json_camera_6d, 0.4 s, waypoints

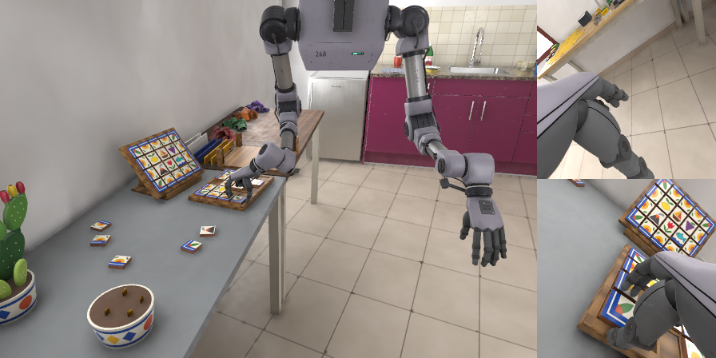R -112 67 1399, -9 89 45, -92 -25 31, 58, tips 15 10 124, 24 83 125, 5 83 125, -12 41 60, -27 38 55. L 549 186 1000, 2 91 41, 10 -41 91, 96, tips 15 12 123, 26 -105 124, 5 -106 125, -16 -106 122, -40 -102 103. Base. Camera 676, -2 -91 -41
{"right": {"position": [-0.112, 0.067, 1.399], "rotation": [-0.391, 0.382, -0.837, -0.916, -0.253, 0.313], "gripper": 0.058, "thumb": [0.015, 0.010, 0.124], "index": [0.024, 0.083, 0.125], "middle": [0.005, 0.083, 0.125], "ring": [-0.012, 0.041, 0.060], "little": [-0.027, 0.038, 0.055]}, "left": {"position": [0.549, 0.186, 1.000], "rotation": [-0.994, -0.027, 0.102, 0.104, -0.412, 0.905], "gripper": 0.096, "thumb": [0.015, 0.012, 0.123], "index": [0.026, -0.105, 0.124], "middle": [0.005, -0.106, 0.125], "ring": [-0.016, -0.106, 0.122], "little": [-0.040, -0.102, 0.103]}, "base": [0.000, 0.000, 0.000]}

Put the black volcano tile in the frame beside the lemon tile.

{"right": {"position": [-0.117, 0.048, 1.382], "rotation": [-0.377, 0.390, -0.840, -0.926, -0.145, 0.348], "gripper": 0.063, "thumb": [0.015, 0.007, 0.124], "index": [0.024, 0.087, 0.125], "middle": [0.005, 0.087, 0.125], "ring": [-0.012, 0.040, 0.065], "little": [-0.027, 0.038, 0.059]}, "left": {"position": [0.549, 0.186, 1.000], "rotation": [-0.994, -0.026, 0.102, 0.104, -0.411, 0.906], "gripper": 0.096, "thumb": [0.015, 0.012, 0.123], "index": [0.026, -0.105, 0.124], "middle": [0.005, -0.106, 0.125], "ring": [-0.016, -0.106, 0.122], "little": [-0.040, -0.102, 0.103]}, "base": [0.000, 0.000, 0.000]}
